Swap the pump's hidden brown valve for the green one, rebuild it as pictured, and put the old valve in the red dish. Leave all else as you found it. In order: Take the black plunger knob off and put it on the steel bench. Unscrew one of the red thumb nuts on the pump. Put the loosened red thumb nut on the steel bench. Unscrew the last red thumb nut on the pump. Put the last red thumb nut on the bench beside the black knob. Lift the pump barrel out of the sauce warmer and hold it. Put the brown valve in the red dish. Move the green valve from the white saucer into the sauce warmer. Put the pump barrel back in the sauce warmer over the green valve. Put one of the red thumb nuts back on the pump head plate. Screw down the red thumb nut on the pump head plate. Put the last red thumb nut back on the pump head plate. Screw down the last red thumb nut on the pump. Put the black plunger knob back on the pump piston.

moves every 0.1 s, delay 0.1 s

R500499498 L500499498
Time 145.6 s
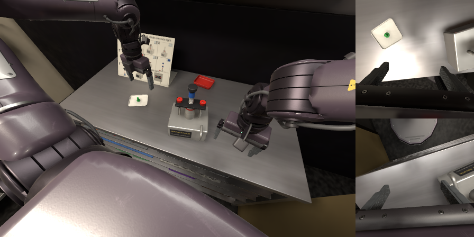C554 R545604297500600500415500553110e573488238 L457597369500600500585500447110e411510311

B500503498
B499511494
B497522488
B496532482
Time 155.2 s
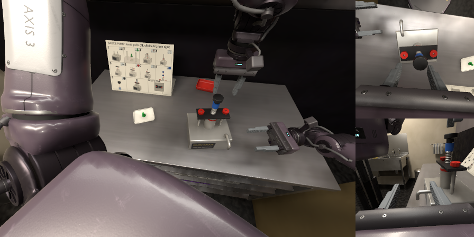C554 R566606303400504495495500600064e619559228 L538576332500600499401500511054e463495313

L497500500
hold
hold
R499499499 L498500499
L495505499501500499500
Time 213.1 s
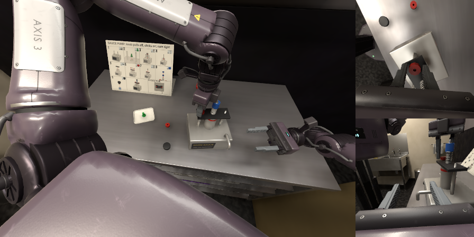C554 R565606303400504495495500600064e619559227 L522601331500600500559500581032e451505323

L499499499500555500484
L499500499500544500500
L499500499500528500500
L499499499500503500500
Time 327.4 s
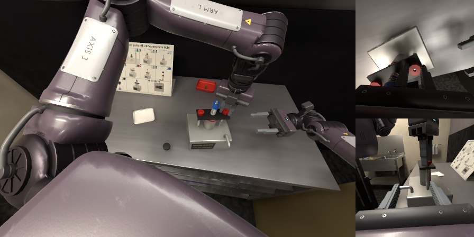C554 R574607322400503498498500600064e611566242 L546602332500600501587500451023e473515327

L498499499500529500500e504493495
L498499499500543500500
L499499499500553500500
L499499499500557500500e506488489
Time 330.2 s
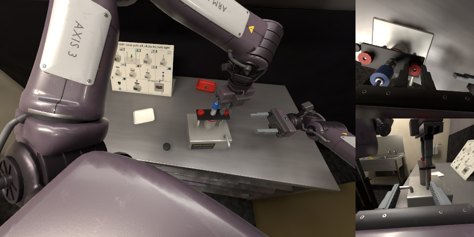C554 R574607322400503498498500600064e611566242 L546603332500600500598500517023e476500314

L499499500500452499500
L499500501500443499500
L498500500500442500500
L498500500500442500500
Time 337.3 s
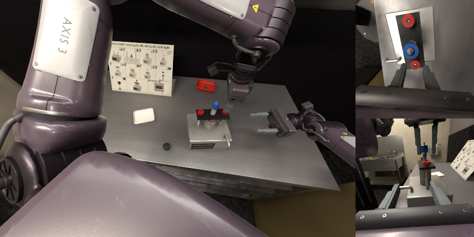C554 R574607322400503498498500600064e611566242 L545592332500600500519500598042e472500316

L465478499500495500500
L456497501500494500500
L451516501500494500500e461510515
L452530497500493500500e462519520
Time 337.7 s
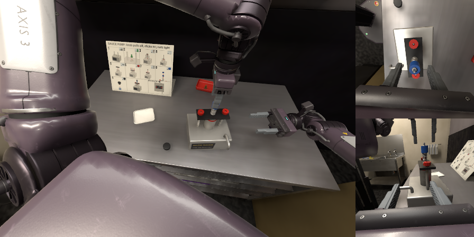C554 R574607322400503498498500600064e611566243 L529587332500600500511500599054e458496315

L455538491500493500500e465528523
L458542485500494501500e468531521
L460542481500495501500
L461542479500495500500e475531513
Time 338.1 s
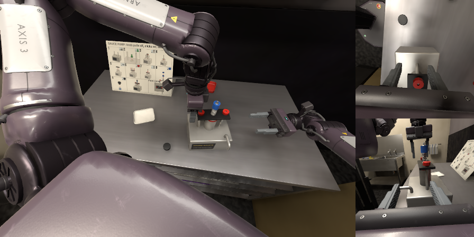C554 R574607322400503498498500600064e611566242 L510604327500600500501500600054e440507324

L462544478500495500500e474538515
L463545480500496500500e476541513
L465546483e477542509
L470545485500499500500e480541506
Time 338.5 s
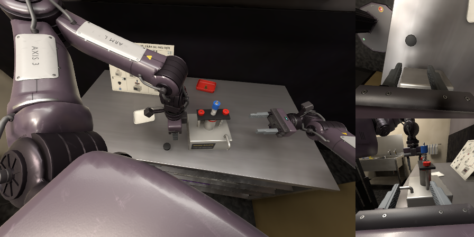C554 R574607322400503498498500600064e611566243 L493624319500600500495500600054e428523329

L476541487e484539504
L486531491e491531503
L495520496e498521503
L499509499
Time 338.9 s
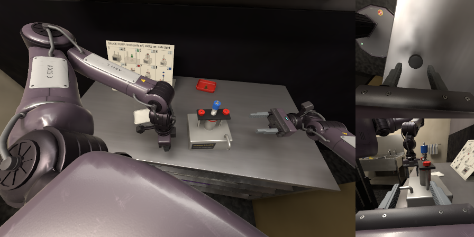C554 R574607322400503498498500600064e611566243 L485640314500600500494500600054e421539331

L500502499
hold
hold
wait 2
L501499499
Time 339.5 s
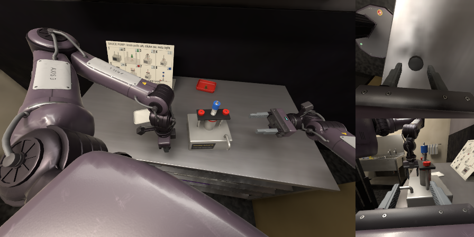C554 R574607322400503498498500600064e611567243 L485642314500600500494500600054e420542331

L502499499
hold
hold
L500501499
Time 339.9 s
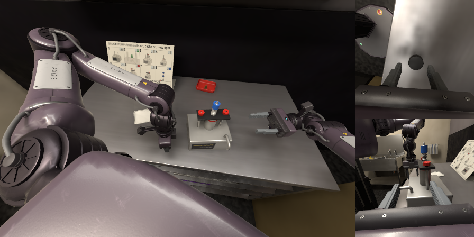C554 R574607322400503498498500600064e611566243 L485642314500600500494500600054e421542332

L499506500
L499512501500501500500e502509502
L499515501e502515502
L499516500e502514502
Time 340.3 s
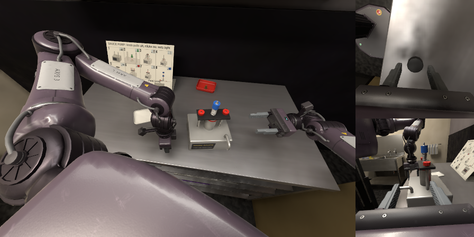C554 R574607322400503498498500600064e611566243 L485646315500600500495500600054e421544332

L499514499
L499511499
L500506499
hold
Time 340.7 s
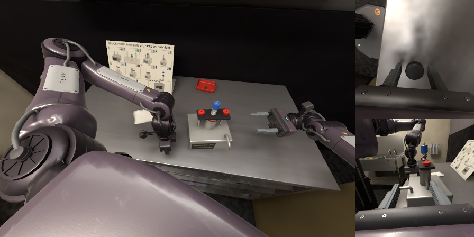C554 R574607322400503498498500600064e611566243 L485652315500600500495500600054e422548333

hold
L499499499500500500466
hold
hold
hold
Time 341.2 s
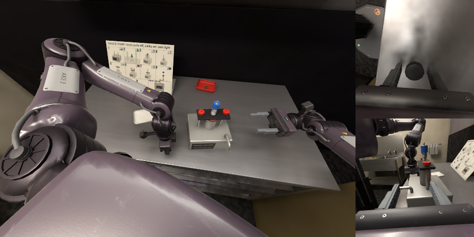C554 R574607322400503498498500600064e611566243 L485652315500600500495500600054e422548333

hold
hold
L500500499
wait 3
L500489499
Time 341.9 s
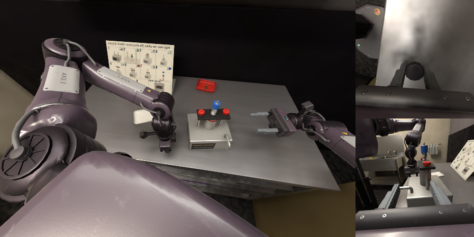C554 R574607322400503498498500600064e611566243 L485652315500600500495500600036e422548333

L502477499500501500500
L508464501
L516453504500501500500
L525447507500502500500e520469503
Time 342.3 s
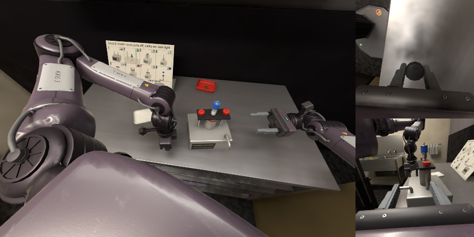C554 R574607322400503498497500600064e611566243 L487642315500600500496500600036e421545332

L530446509500502501500e527458503
L533446510500502501500e530452498
L534447510500502500500e530450491
L534447510500502500500e528451486
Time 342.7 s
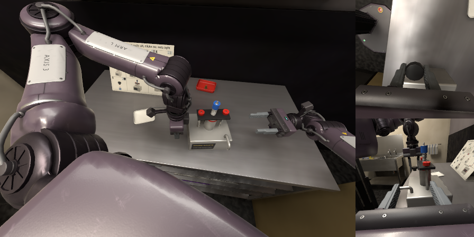C554 R574607322400503498498500600064e611566243 L499619320500600500499500600036e430528332

L534447510500502500500e528459485
L535448511500502500500e529462482
L535449511500502500500e531465481
L535449511500502500500e533466477
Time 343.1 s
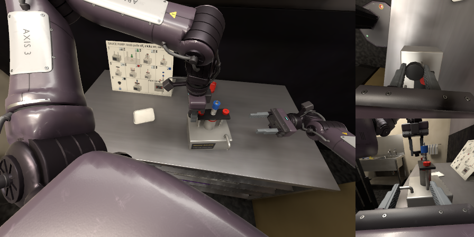C554 R574607322400503498498500600064e611566243 L515596325500600500502500600036e442508325

L535452511500502500500e535471475
L532463510500502499500e533482481
L526477508500502499500
L514494505
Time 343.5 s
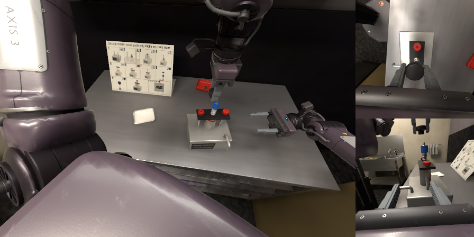C554 R574607322400503497497500600064e611566243 L530575330500600500505500600036e455496315

L504506502500501500500
L499506501
L498502500
hold
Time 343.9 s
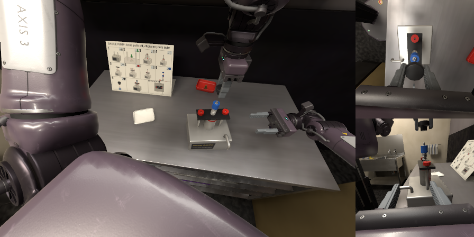C554 R574607322400503498498500600064e611566242 L534575331500600500507500600036e460495314

hold
hold
hold
hold
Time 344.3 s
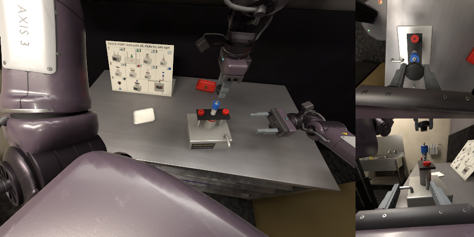C554 R574607322400503498498500600064e611566243 L534575332500600500507500600036e460496314

L497500499
hold
hold
hold
L499507499
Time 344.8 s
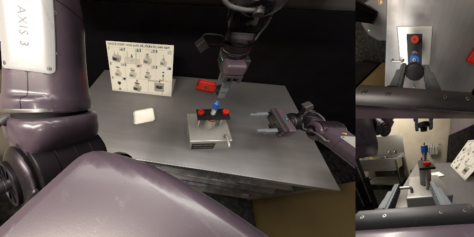C554 R574607322400503498498500600064e611566243 L534575332500600500507500600036e459496315

L499515499
L499518499
L499516499
L499514499501500500500
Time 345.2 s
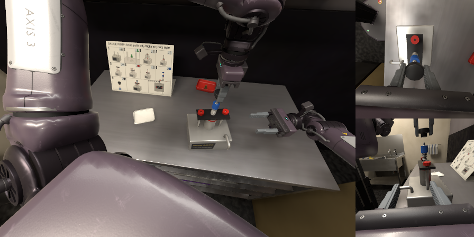C554 R574607322400503498498500600064e611566243 L534581331500600499506501600036e460498317

L499512499
L499510499
L498508499
L498509499
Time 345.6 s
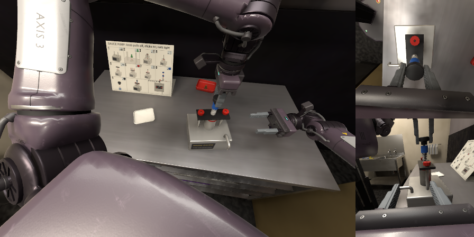C554 R574607322400503498498500600064e611566243 L534586331500600500507500600036e460500319

L498511500
L498511500
L498511500
L498511500500500500500
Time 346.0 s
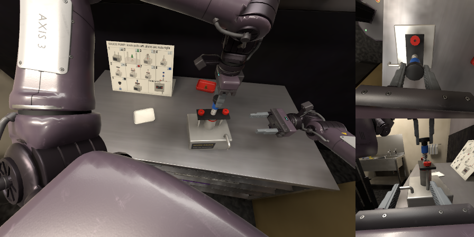C554 R574607322400503498498500600064e611567244 L535587332500600500506500600036e461501320

hold
hold
L498504500
L498497500
L498489500
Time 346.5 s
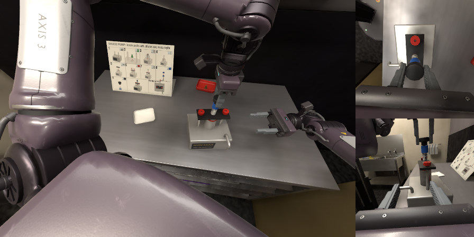C554 R574607322400503498498500600064e611567244 L535587332500600500506500600036e461501320

L498481498
L498480498
L498484498
L499489499
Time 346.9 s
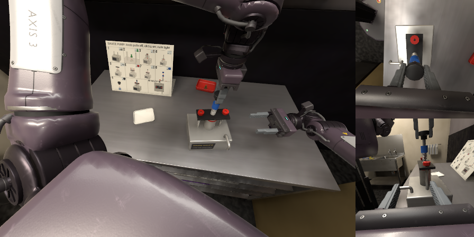C554 R574607322400503497497500600064e611566242 L534581331500600500506500600036e459498317

L499493500
L499496500
hold
hold
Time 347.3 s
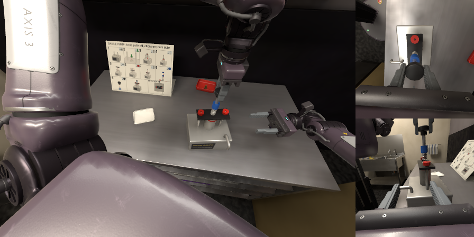C554 R574607322400503498498500600064e611566242 L534578331500600500506500600036e459497316

hold
L499503499
L499510499
L498515499
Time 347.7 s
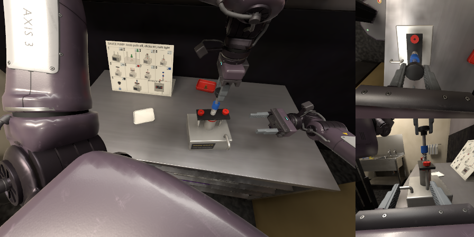C554 R574607322400503498498500600064e611566242 L534579331500600500506500600036e459497316

L498516499
L498513499e505504503
L499509499500500500518
hold
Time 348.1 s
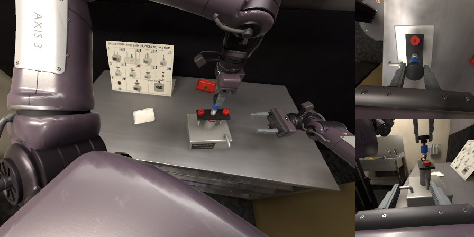C554 R574607322400503498498500600064e611566242 L534585331500600500506500600036e460500318

L498501499
hold
hold
hold
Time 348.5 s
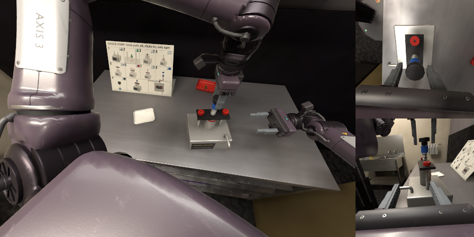C554 R574607322400503498498500600064e611566243 L534587331500600500506500600054e460500319

L499498499
L499490499
L498480499
L496473499
L493472501
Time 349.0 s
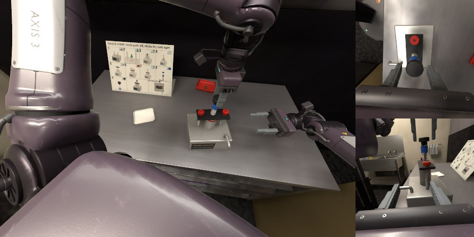C554 R574607322400503498498500600064e611566242 L534582331500600500506500600054e459498317

L482479508
L469490514
L459499519
L456503520
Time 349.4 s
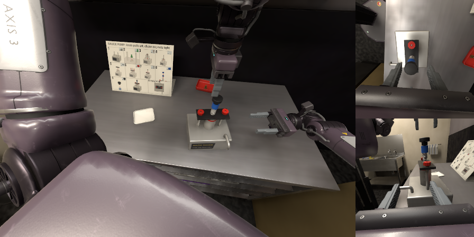C554 R574607322400503498498500600064e610566243 L526574335500600500506500600054e452495315

L465503515e477502500
L478501508
L490499503
hold
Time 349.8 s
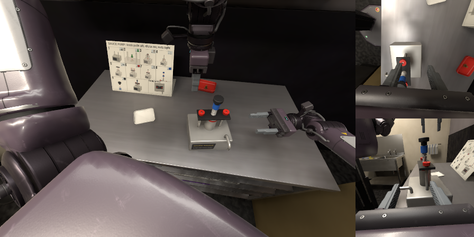C554 R574607322400503498498500600064e611566242 L512575342501600500506500600054e441497315

hold
hold
hold
hold
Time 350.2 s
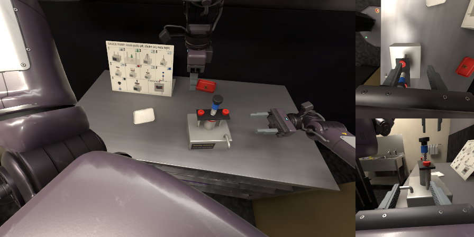C554 R574608322400503498498500600064e611566243 L511575342500600500506500600054e440497315

hold
hold
hold
hold
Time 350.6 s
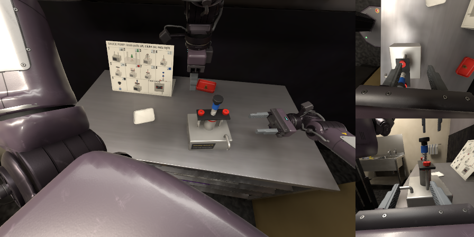C554 R574607322400503498498500600064e611566243 L512575342500600500506500600054e440497315

hold
hold
hold
hold
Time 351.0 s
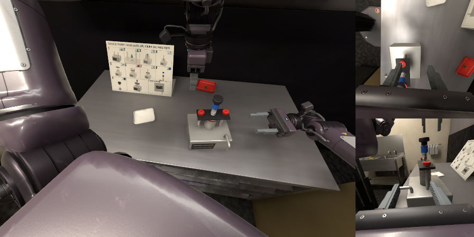C554 R574607322400503498498500600064e611566243 L512575342500600500506500600054e440497315

done
